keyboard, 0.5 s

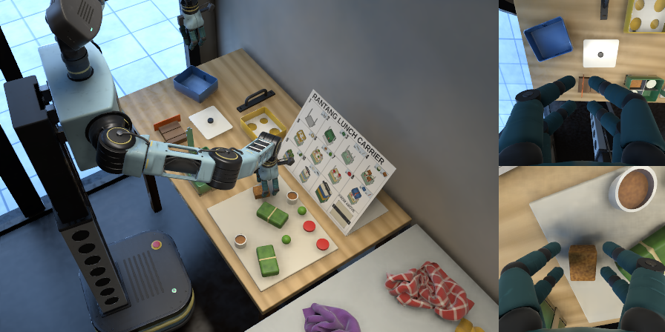R 61 1461 1086, 0 100 0, 24 0 -97, 50, tips 19 -33 131, 19 33 131, -19 33 131, -19 -33 131. L -196 1167 1501, 0 100 0, 56 0 -83, 15, tips 19 15 131, 19 -15 131, -19 -15 131, -19 15 131. Base. Camera 2312, 0 78 63, 100 0 0

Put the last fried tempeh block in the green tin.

R> f6 x1 thumb 0 2 0 index 0 -2 0 middle 0 -3 0 ring 0 3 0
